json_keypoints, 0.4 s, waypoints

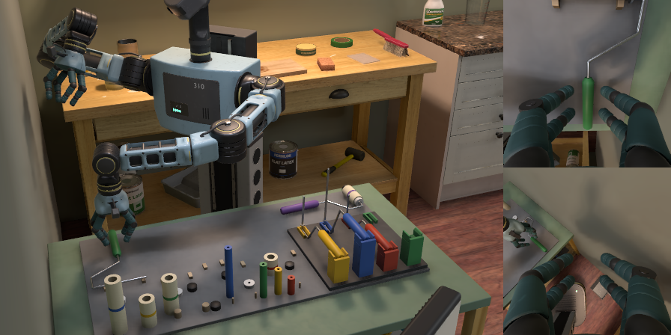R 379 -258 343, 53 -3 -85, -5 -100 0, 37, tips 19 -27 131, 19 27 131, -19 27 131, -19 -27 131. L 551 25 67, 2 -1 -100, 72 -70 2, 36, tips 18 26 131, 19 -26 131, -19 -26 131, -19 25 131. Base. Camera 1559 949 950, -79 -41 -46, -45 89 -1
{"right": {"points": [315.5, -254.6, 444.6, 380.7, -229.5, 342.8, 377.9, -286.6, 343.0], "thumb": [18.6, -26.8, 131.0], "index": [18.6, 26.6, 131.0], "middle": [-18.6, 26.6, 131.0], "ring": [-18.6, -26.6, 131.0]}, "left": {"points": [548.3, 26.6, 187.1, 570.4, 5.5, 67.7, 530.6, 44.3, 66.5], "thumb": [18.4, 25.9, 131.1], "index": [18.6, -25.9, 131.4], "middle": [-18.6, -25.6, 130.7], "ring": [-18.6, 25.4, 130.6]}, "base": [0.0, 0.0, 0.000]}

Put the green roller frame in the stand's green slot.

{"right": {"points": [318.5, -261.2, 442.4, 383.3, -235.6, 340.6, 380.5, -292.7, 340.5], "thumb": [18.6, -26.1, 130.9], "index": [18.6, 27.0, 130.7], "middle": [-18.6, 27.0, 130.7], "ring": [-18.6, -27.1, 130.7]}, "left": {"points": [550.2, 21.2, 185.8, 572.1, 0.7, 66.3, 532.2, 39.6, 65.3], "thumb": [18.4, 25.4, 131.0], "index": [18.6, -25.8, 131.4], "middle": [-18.6, -25.3, 130.7], "ring": [-18.6, 24.9, 130.5]}}
